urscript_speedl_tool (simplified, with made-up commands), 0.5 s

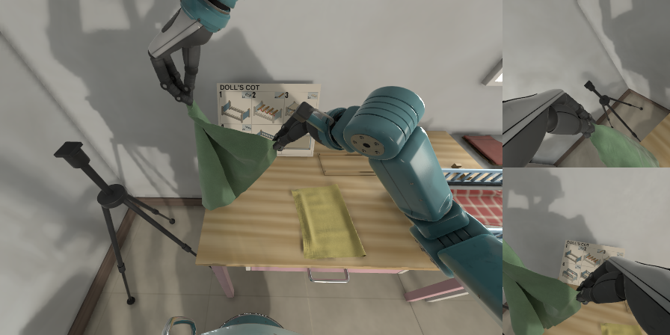R 62 300 333, -56 82 12, 19 -2 98, 0, tips 17 46 125, 23 54 127, 5 46 124. L -118 190 345, 0 100 0, 100 0 -8, 0, tips 16 -49 124, 23 -55 127, 5 -44 123. Base. Head 0 49. Camera 1420, 0 75 66, 100 0 0

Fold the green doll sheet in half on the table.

right: speedl(in_tool([0.018, 0.003, -0.088, 0.10, -0.55, -0.21]), a=5)
right: rq_move(255)
right: set_thumb([0.000, 0.000, 0.000])
right: set_index([0.000, 0.000, 0.000])
right: set_middle([0.000, 0.000, 0.000])
left: speedl(in_tool([-0.019, -0.013, 0.043, 0.00, 0.00, 0.00]), a=5)
left: rq_move(255)
left: set_thumb([0.000, 0.000, 0.000])
left: set_index([0.000, 0.000, 0.000])
left: set_middle([0.000, 0.000, 0.000])
set_base([0.000, 0.000, 0.000])
set_head([0.00, 0.00])
